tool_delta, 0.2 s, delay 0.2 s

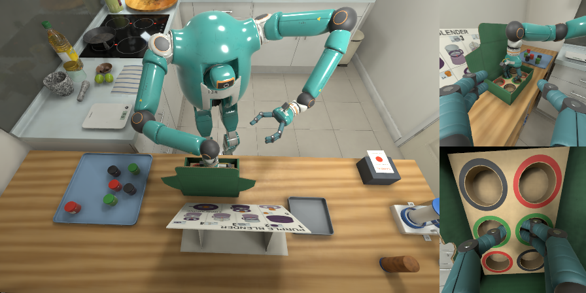R -48 843 371, -2 100 -1, -4 -1 -100, 16, tips 0 -17 145, 12 17 146, -12 17 146. L 161 664 496, -83 21 -51, -52 -1 85, 84, tips 0 51 145, 12 -50 146, -12 -50 147. Base. Camera 882, -1 85 53, 100 1 0

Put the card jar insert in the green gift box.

R500500515500500500485t500511495i500491497m500491497 L500500500500500500501t500500500i500500500m500500501
